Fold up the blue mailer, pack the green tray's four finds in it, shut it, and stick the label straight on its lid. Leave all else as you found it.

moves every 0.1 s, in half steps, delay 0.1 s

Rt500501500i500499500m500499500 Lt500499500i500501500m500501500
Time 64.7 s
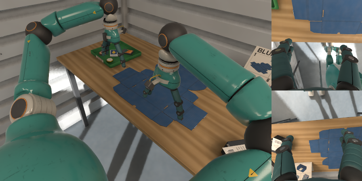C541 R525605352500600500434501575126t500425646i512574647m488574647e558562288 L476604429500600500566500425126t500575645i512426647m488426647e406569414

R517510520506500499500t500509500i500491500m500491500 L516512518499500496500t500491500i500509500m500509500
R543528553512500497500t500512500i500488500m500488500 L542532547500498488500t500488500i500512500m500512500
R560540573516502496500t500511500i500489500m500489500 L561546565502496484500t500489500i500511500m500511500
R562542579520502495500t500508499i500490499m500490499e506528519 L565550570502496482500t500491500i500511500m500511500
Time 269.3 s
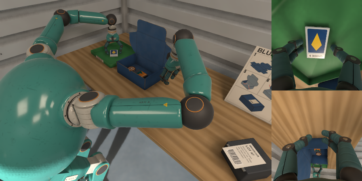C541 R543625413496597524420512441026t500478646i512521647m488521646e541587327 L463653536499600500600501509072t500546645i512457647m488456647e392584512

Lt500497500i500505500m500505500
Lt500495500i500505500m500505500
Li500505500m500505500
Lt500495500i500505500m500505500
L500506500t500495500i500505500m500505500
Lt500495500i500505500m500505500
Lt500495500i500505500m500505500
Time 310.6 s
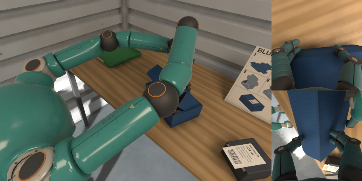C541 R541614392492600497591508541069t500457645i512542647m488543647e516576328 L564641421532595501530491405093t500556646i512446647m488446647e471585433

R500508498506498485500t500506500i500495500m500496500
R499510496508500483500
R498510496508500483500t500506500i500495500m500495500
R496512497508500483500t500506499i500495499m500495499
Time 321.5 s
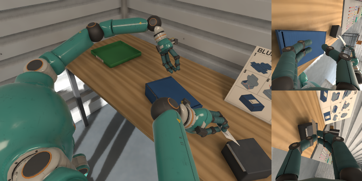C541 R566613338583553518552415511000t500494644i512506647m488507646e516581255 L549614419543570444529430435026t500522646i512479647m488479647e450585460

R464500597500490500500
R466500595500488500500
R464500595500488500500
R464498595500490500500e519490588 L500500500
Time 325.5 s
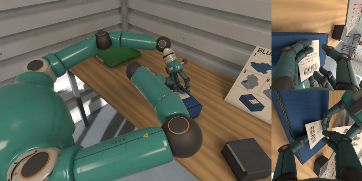C541 R540629394564571530564429530035t500470645i512522647m488522647e526583306 L560631400544571444530430435024t500522646i512479646m488483646e461592451

R487500494499500504500t500501501 Lm500484503
R481500490499500504500t500502501 Lm500483503
R476498489t500502500 Lm500482503
R476496489499500504500t500501500
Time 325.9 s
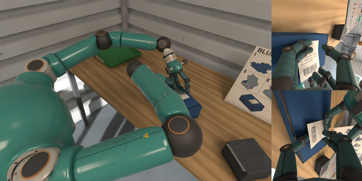C541 R538629393562573529566431530032t500473646i512522647m488522647e526583305 L559631399543571444530430435024t500522646i512479647m488483646e461592451

R479496491t500503500 Li500499500m500481503
R491500495498500502500t500503500 Lm500481503
Li500500499m500480503
R502502502 Li500501500
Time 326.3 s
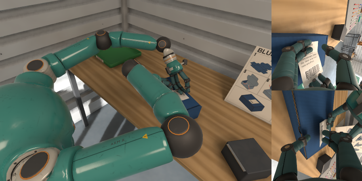C541 R534628391561574528567433531030t500475646i512522647m488522647e526582305 L559631399544570444530430435025t500522646i512478647m488482646e461592451

Li500501500m500480503
Lm500479503
hold
R504502501 Lm500478503
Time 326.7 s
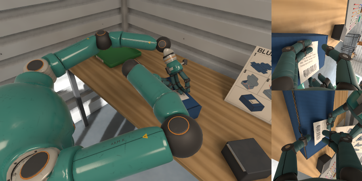C541 R534628391561574528567433531029t500476646i512522647m488522647e526582305 L559631399544570444530430435025t500522646i512479647m488481647e461592451

hold
hold
R502502502 Lm500477502
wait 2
R514500470498502502500 Lm500476502
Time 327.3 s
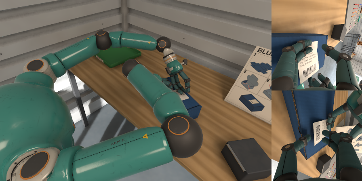C541 R534628391561574528567433531029t500476646i512522647m488522647e526582305 L560631399544570444530430435025t500522646i512479647m488481646e461592451

R528496438497504504500
R541496428497504506500e504496421
R549500437499502506500e499496426
R549508456497502506500
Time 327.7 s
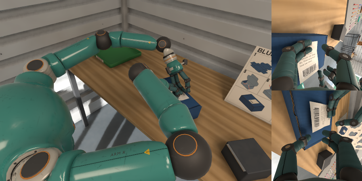C541 R542628377559577526571436530029t500476646i512522647m488522647e526581290 L560630399544570444530430436026t500522646i512479647m488480646e461592451

R543516472497500506500 L501522506m500476503
R527520489 L506516503500504502500
R512524497 L510510501500508502500
R502518502 L498510498
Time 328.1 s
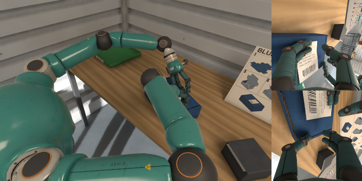C541 R547631373557579525572438531026t500479645i512522647m488522647e527584285 L560630399541571443529430435027t500522646i512479647m488477647e463592449

R504514501 L481512494
L470516488m500481502
Rt500494502 L466516486
Rt500493502 L466516486m500482502
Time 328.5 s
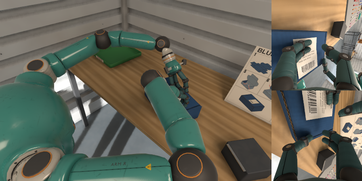C541 R547631373556579525572438531024t500481644i512522647m488522647e527584285 L556629397542570442528430435028t500522646i512479647m488476647e459591453

Rt500492502 L466518484m500483503
Rt500491503 L466518484
Rt500490503 L466518484m500484503
Rt500489503 L466518484e484492514
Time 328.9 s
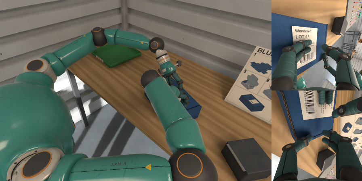C541 R547631373556579525572438531025t500480644i512522647m488522647e527584285 L549630394542570442527430434027t500522646i512479647m488477647e455589457

R502510500t500489503 L464518486m500484503e482490514
Rt500488503 L464518486
L466518486
Rt500487503 L466518484
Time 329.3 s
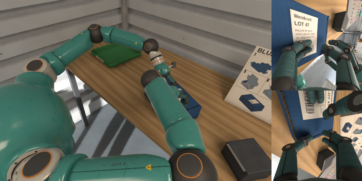C541 R547631373557579525572438531025t500480644i512522647m488522647e527584285 L542630391542570442527430434026t500522646i512479647m488479647e451586460

Rt500486503 L468520486
L477520491
Rt500486503
Rt500485504 L496518499m500482502
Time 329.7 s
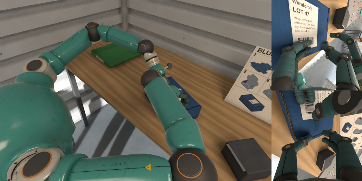C541 R548631373557578525572438531026t500479644i512522647m488522647e527584285 L538630389542570442527430434026t500522646i512479647m488480647e448585461

hold
R500506498t500480503i500504500m500504500 L496512499t500504500i500496500m500478502
R501480492t500470501i500512500m500512500 L489480507t500512500i500488500m500468500
R498450482t500469500m500512500 L481448523t500513500i500487500m500464499
R487442463t500474499 L463446545m500470497
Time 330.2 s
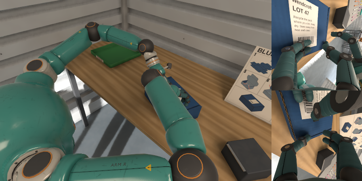C541 R548628372556579525572439531049t500462647i512529647m488528647e526582283 L537627390541571442528430434044t500529646i512473647m488463648e446583462

R477450444t500499499 L445464561m500500499e436486536
R471462433t500513500 L436480571m500515500e426492540
R469470429t500516500 L436484571m500519501e422500538
R469472429t500511500 L436486571m500513500e423502532
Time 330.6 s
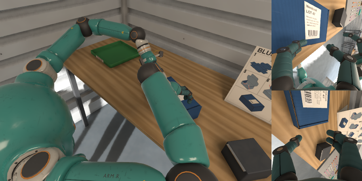C541 R544618361557579525572438531064t500453646i512534647m488534647e523579274 L527619402541571442528430434059t500535646i512466647m488452647e435582469

R472474435 L436486571
R483484460 L436484571
R494494487 L436486571
R500500500t500501500 L439486572
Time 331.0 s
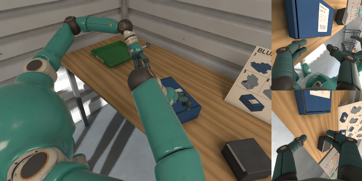C541 R538613348557579525572438531054t500464646i512534647m488534647e518577261 L511615420542570442528430434053t500536646i512466647m488465647e413583476

L442488566
L465492539
L489498511
hold
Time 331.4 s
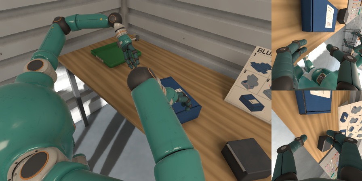C541 R538613349556579525572438531053t500464646i512534647m488534647e518577261 L501613431541570442528430434053t500536646i512466647m488465647e403584477

hold
hold
hold
R498500500
R498498498
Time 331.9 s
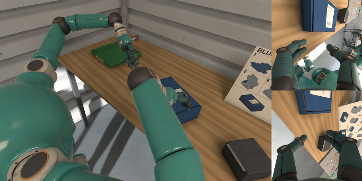C541 R538613349556579524572439531053t500464646i512534647m488534647e518577262 L501613431541571442528430434053t500536646i512466647m488465647e404584477

hold
hold
hold
hold
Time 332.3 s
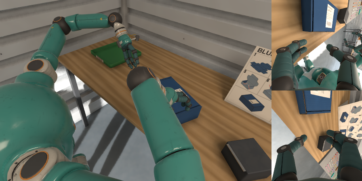C541 R537613348556579525572438531053t500464646i512534647m488534647e518577261 L501613431541571442528430434053t500536646i512466647m488465647e404584477

hold
hold
hold
hold
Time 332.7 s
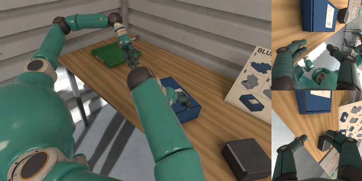C541 R538613348556579525572438531053t500464646i512534647m488534647e518577261 L501613431541571442528430434053t500536646i512466647m488465647e404584477

hold
hold
hold
hold
